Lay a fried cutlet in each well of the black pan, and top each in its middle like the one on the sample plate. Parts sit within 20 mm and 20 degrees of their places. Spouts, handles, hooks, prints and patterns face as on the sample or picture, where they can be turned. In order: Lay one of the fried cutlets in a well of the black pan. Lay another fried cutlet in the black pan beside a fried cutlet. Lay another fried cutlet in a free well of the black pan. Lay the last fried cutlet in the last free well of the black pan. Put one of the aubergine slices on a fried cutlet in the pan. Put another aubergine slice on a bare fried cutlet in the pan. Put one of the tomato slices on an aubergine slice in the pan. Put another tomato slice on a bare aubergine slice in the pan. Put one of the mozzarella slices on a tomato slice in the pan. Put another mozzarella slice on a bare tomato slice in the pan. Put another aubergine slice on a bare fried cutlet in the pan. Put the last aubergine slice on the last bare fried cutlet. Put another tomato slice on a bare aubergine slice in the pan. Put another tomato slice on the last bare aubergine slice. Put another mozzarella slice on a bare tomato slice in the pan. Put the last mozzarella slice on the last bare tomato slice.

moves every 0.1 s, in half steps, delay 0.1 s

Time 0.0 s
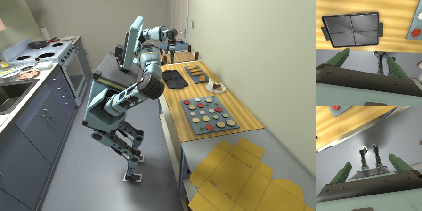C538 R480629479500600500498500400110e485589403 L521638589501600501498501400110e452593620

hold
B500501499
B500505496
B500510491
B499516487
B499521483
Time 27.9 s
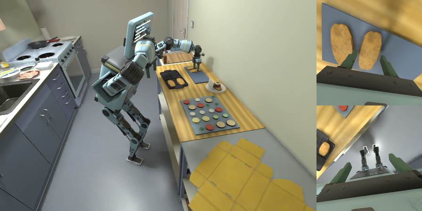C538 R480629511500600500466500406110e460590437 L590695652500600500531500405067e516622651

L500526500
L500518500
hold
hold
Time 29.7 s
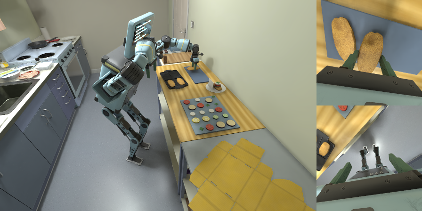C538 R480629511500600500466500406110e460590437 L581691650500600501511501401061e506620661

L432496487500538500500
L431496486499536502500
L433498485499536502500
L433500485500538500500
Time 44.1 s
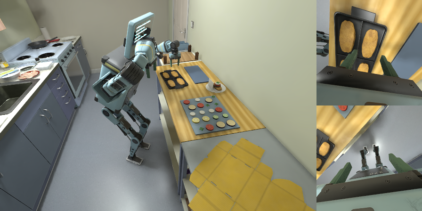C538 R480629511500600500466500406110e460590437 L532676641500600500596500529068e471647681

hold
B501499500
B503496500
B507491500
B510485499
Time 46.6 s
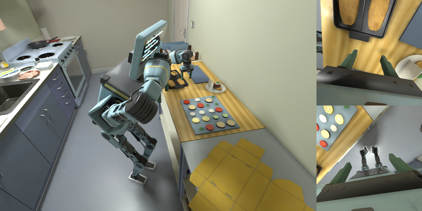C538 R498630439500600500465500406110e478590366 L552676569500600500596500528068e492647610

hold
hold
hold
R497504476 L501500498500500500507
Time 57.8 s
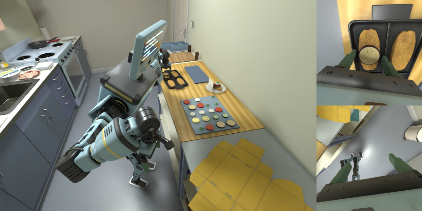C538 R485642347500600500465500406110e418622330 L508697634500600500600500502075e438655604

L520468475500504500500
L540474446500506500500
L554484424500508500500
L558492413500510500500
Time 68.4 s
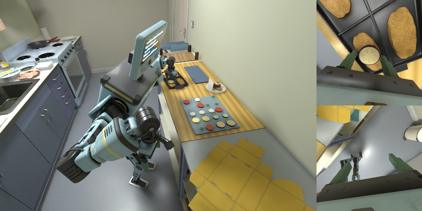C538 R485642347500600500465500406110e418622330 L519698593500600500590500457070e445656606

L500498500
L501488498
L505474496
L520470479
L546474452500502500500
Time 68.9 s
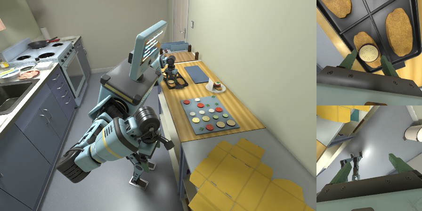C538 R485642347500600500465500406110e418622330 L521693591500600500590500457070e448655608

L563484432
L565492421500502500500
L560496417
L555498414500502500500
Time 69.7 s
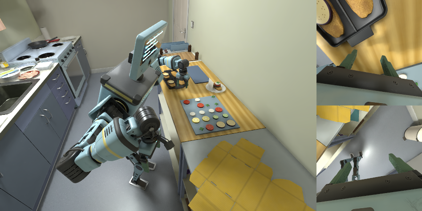C538 R485642347500600500465500406110e418622330 L545691554500600501589501454070e493644610

L522500399498502499500
L516500398
L509502398498502499500
L502504399e591468444
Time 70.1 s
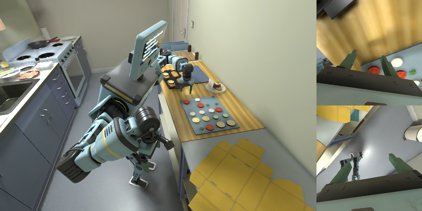C538 R485642347500600500465500406110e418622330 L548691531500600501588500453070e515635600

L496508410500502500500e582480444
L493514424
L495518445
L496520469
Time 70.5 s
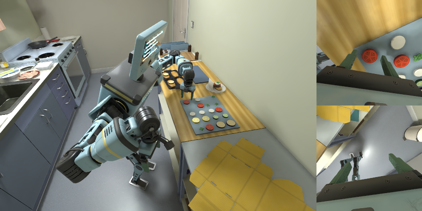C538 R485642347500600500465500406110e418622330 L547694514500600501588500452070e530632589

L498516487
hold
hold
hold
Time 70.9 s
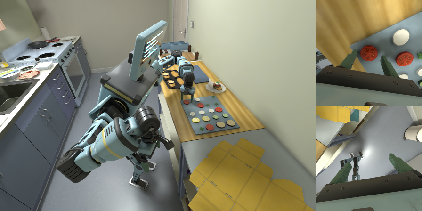C538 R485642347500600500465500406110e418622330 L547696513500600501588500452070e531632587

L500500500
L498508499500502500489
L496522498
L497526496
L499518497500498500500e505494496
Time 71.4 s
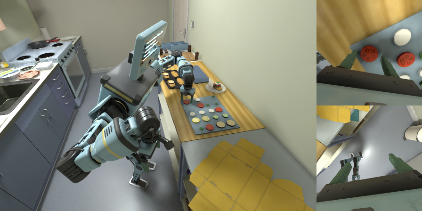C538 R485642347500600500465500406110e418622330 L547699513500600501587500452070e532633587

L500508500e502492501
Le499496502
hold
hold
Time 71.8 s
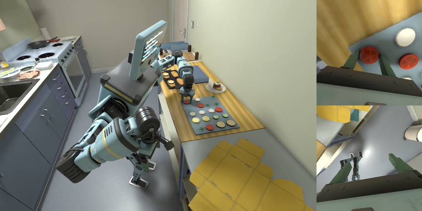C538 R485642347500600500465500406110e418622330 L547700512501600500588500452059e532632586

hold
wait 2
L500500500500500500491
hold
L500498500
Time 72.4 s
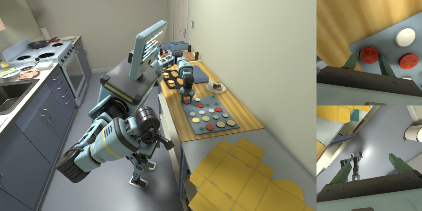C538 R485642347500600500465500406110e418622330 L547700512501600500588499452052e532632587

hold
hold
hold
hold
hold
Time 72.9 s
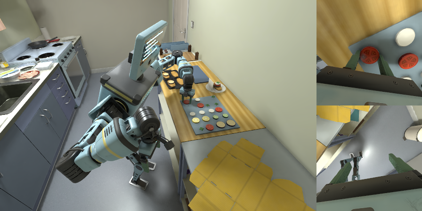C538 R485642347500600500465500406110e418622330 L547700512501600500588500452052e532631587

L501480503
L501460512
L504456543
L507464576
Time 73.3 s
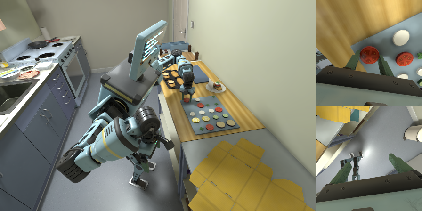C538 R485642346500600500465500406110e418622330 L547694516501600500588499452052e527630591

L507478594
L505490602
L502496603
L497498603
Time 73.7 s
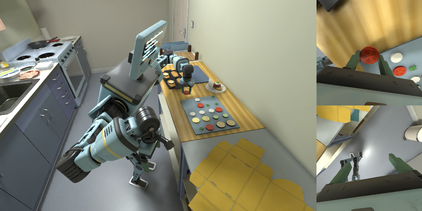C538 R485642347500600500465500406110e418622330 L548690538500600500588499452052e508638604

L493500603
L490500604e411538527
L486500603
L481500603
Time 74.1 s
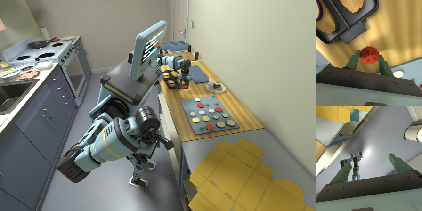C538 R485642347500600500465500406110e418623330 L546690561500600500588500452052e488647611

L479498600
L474500600
L470500599e425504501
L466500598e426496499
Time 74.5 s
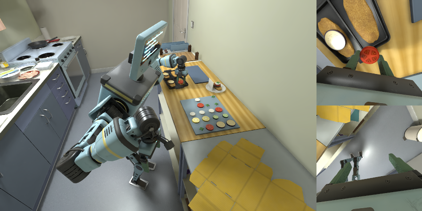C538 R485642347500600500465500406110e418622330 L540690583500600500588500452052e470653611

L461500595e430506495
L456500595e437510491
L453498593e442506490
L450500589
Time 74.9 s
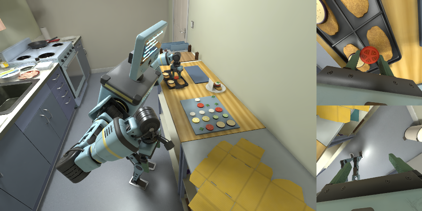C538 R485642347500600500465500406110e418623330 L530690604500600500588500452052e456654610

L447500587
L443500585
L441502582
L441504577
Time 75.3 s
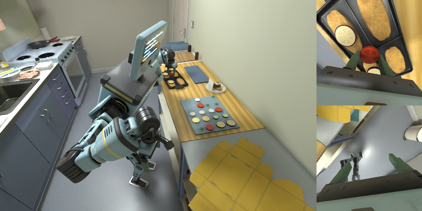C538 R485642347500600500465500406110e418623330 L518690623500600500588500452052e445655607

L446510567
L458516553
L475522530
L490524510
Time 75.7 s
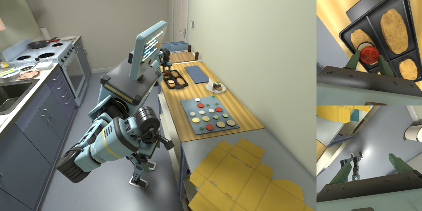C538 R485642347500600500465500406110e418623330 L508694634500600500588500452052e440656604

L499516502
hold
hold
hold
L500498500500500500515
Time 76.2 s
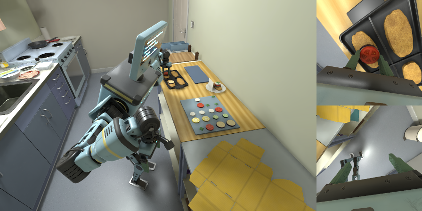C538 R485642347500600500465500406110e418623330 L508696635500600500588501452052e439656604

hold
hold
hold
L500498500
hold
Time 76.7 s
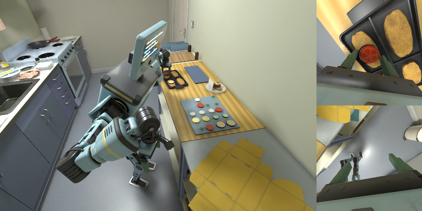C538 R485642347500600500465500406110e418623330 L508696635500600500588500452067e439656604

L502488496
L504474493e503488504
L515468472500502500500e504488505
L530474439e508486506
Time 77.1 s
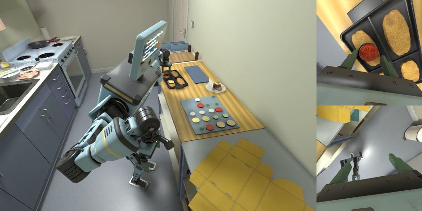C538 R485642347500600500465500406110e418622330 L509692633500600500588500452067e440654605

L543484414500504500500e515476510
L547492407e518474512
L548498405498504499500
L549500404
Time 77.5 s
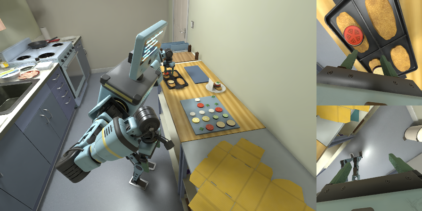C538 R485642347500600500465500406110e418622330 L518689615500600501587501450067e444650607

L549500404498502499500
L546500405499504502500
L546500405
L548500405498504499500
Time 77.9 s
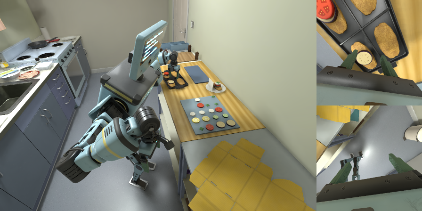C538 R485642347500600500465500406110e418622330 L529688594499600501585501448067e458650611

L548502405
L546502405500502500500
L546500405500504500500
L546500405
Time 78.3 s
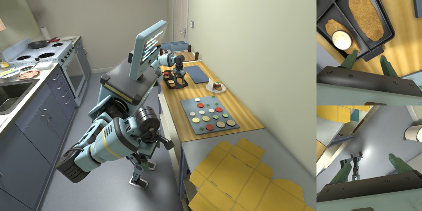C538 R485642347500600500465500406110e418622330 L539689573500600501584501446067e478646612

L544500404498504499500
L544500404
L546500405500502500500
L546500405500504500500
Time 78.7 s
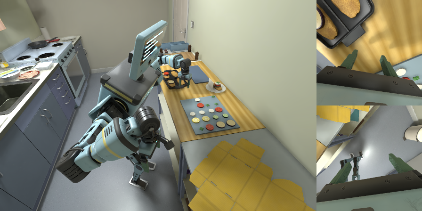C538 R485642347500600500465500406110e418622330 L549689551500600500583500444067e501640607

L544500404
L544500404498502499500
L544498404498504499500e595474437
L543500403e588480429
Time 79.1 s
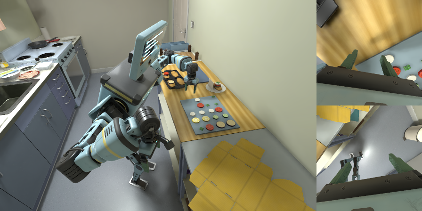C538 R485642347500600500465500406110e418622330 L559688530500600501582500442067e523633594

L542504404499504502500e581484425
L542506404
L539512414498502499500
L531522428
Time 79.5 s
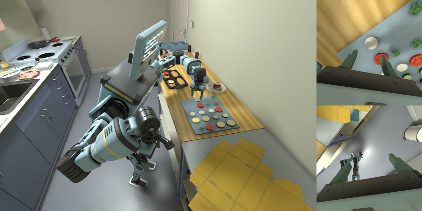C538 R485642347500600500465500406110e418622330 L569689509499600501580501440067e539630577

L522528450498502499500e531486451
L511528474e517488473
L504520493e505496491
hold
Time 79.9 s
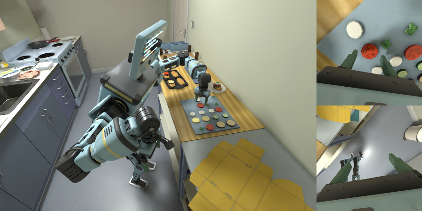C538 R485642347500600500465500406110e418622330 L573695500500600500580500439067e544628570

L500500500
hold
hold
L503504504500500500492
L503508506
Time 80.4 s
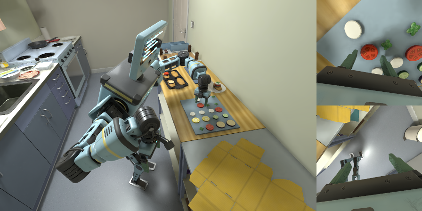C538 R485642347500600500465500406110e418622330 L573696500500600500579500439067e543628570

L502516505
L501522503
L502518501
L500512500
